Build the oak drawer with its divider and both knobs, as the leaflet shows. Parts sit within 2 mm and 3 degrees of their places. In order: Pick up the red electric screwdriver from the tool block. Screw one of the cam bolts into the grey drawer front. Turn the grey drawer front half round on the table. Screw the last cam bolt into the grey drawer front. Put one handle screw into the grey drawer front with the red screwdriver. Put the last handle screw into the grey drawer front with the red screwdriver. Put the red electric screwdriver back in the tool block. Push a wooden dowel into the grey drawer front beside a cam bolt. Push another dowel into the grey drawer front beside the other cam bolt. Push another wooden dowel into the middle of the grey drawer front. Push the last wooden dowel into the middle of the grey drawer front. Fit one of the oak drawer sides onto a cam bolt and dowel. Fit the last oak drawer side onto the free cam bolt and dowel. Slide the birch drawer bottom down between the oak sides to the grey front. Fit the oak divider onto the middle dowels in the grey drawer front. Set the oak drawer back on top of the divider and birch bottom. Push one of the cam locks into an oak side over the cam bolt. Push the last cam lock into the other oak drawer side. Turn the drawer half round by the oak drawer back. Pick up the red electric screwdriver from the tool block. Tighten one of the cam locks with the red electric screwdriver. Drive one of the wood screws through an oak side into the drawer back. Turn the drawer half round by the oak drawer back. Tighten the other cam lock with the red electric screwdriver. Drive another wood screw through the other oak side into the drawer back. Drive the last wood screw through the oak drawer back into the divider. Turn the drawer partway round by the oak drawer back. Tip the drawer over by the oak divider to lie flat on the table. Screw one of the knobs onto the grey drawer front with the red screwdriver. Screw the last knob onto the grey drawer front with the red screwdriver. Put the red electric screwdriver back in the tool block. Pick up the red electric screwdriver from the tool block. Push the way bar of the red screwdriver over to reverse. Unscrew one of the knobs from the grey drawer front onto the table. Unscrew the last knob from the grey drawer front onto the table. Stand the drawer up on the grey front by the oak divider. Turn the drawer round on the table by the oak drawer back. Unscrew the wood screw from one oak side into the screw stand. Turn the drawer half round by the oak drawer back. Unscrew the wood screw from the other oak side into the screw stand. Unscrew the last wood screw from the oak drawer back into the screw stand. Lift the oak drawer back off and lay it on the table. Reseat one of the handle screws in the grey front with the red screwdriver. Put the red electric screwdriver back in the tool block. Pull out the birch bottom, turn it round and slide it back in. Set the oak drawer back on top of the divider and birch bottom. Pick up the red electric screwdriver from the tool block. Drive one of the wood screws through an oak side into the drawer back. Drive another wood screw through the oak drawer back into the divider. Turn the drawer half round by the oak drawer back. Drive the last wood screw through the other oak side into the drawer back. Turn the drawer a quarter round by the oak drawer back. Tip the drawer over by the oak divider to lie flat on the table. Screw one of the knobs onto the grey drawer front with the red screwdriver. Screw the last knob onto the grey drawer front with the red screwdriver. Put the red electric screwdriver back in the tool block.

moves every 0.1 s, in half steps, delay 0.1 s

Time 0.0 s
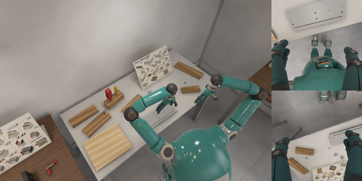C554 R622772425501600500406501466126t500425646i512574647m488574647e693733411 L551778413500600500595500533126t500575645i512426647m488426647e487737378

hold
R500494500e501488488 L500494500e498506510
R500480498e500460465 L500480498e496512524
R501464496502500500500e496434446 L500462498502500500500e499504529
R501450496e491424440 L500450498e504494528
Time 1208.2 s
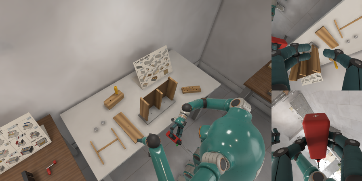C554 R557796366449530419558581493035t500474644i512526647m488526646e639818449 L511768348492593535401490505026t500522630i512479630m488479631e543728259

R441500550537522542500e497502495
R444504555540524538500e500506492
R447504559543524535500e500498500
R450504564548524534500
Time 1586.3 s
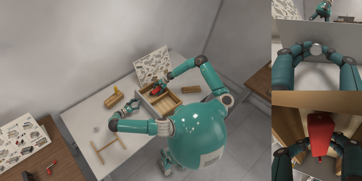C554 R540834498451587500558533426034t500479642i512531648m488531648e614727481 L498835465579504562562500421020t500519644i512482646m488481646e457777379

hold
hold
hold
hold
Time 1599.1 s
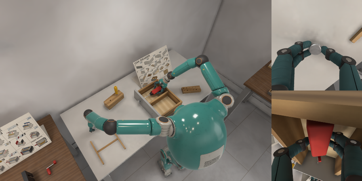C554 R542834499451587500558533426034t500478642i512530648m488530648e616727482 L406839405500600500461500408020t500517644i512480647m488480646e456745361

hold
L500496500
hold
hold
R500488500 L510494502501498496500
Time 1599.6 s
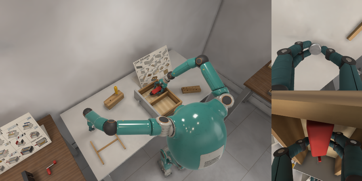C554 R542834499451587500558533426034t500478642i512530648m488530648e616727482 L406835405500600500461500408020t500517644i512480647m488480646e456744359

R500474500 L523490505500494490500
R500452500 L549488509503488478500
R502434499 L575492513505484468500
R508420494498500500500 L594496518505478460500
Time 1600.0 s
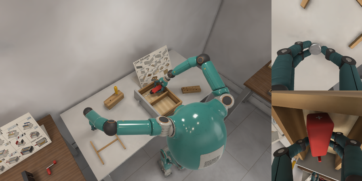C554 R542827499451587500558533426034t500478642i512530648m488530648e617723481 L414833407511599502467506406020t500517644i512480647m488480646e456743359

R516418485497500497500 L606500521505476454500
R528424470491500494500 L608500521507476454500
R542432452488500491500 L607502519507476454500
R554446437486500489500 L608502519507476452500
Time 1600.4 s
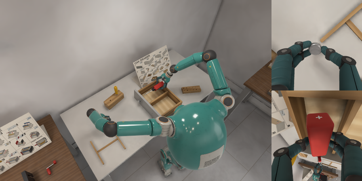C554 R546811493454588496559528424034t500478642i512530648m488530648e622710475 L437833411541590510487517402020t500517644i512480647m488480646e457743357

R562466428484500488500 L608502519507476452500e502500500
R565496425480498487500e537478490 L612502520507474452500e499502498
R564522429480498487500e528496502 L614502523507474452500t500467481
R556540435484500488500e512508509 L610504520505474452500
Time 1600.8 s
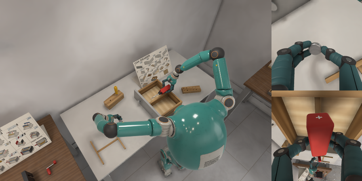C554 R558806480460591487561515422034t500478642i512530648m488530648e630700470 L459833415564573522509522403020t500517644i512480647m488480646e457743355

R548548443488500489500t500539476i500461484m500460483 L610504520507476452500
R533538463491500494500 L608502519507476454500
R522526476493500496500 L610506520507476454500
R509510490 L610504522507474454500
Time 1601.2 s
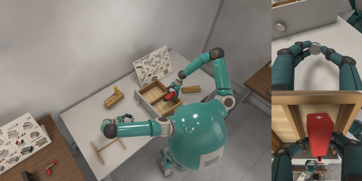C554 R568816467467592478562503421034t500478642i512530648m488530648e632702472 L486833420581543540536517408020t500517644i512480647m488480646e456747356

R503502497499498498500 L610504520507474454500
L605502518506476456500
R498498501500500500500 L597502517505480460500
L571502513504484472500
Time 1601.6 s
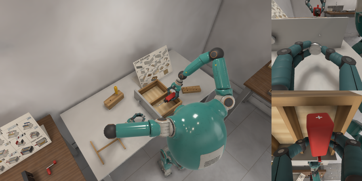C554 R569817466469592476562501422034t500478642i512530648m488530648e631703473 L509833425582513556556505417020t500517644i512480647m488480646e455757359

R500498500 L543502508502490482500e500532518
L520500503
L506498501500498498500
hold
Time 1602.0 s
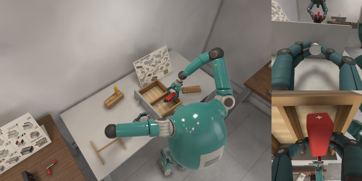C554 R569817466468592477562502422034t500478642i512530648m488530648e631703473 L518833426579503561561500421020t500517644i512480647m488480646e455764363

Lt500468482i500532484
L500500500
hold
R500502500
R500506500
R500518500
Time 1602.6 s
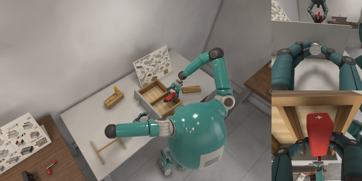C554 R569817466468592477562501422034t500478642i512530648m488530648e631703473 L518833426579503562562500421020t500517644i512480647m488481646e455764362

R500532500
R500542500
R500546500
R500546500
